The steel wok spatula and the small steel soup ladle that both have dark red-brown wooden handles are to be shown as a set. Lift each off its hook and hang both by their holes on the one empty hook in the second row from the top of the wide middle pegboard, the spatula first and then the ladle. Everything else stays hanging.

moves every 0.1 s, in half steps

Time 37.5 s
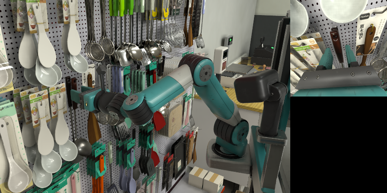C521 R440581471418498557557500582038e541556460

R556498473492498491500
R558498480487496482522
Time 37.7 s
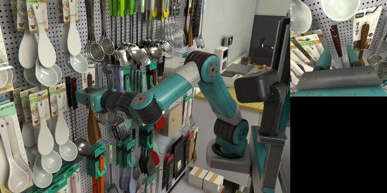C521 R447581468417504556556500583057e546554460

R552496493483494475500
R545496502483494471515
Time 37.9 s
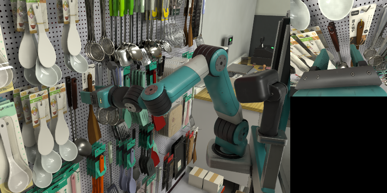C521 R452580468417516554554500584071e552549463

R543494503483494471500
R542496501481494472513
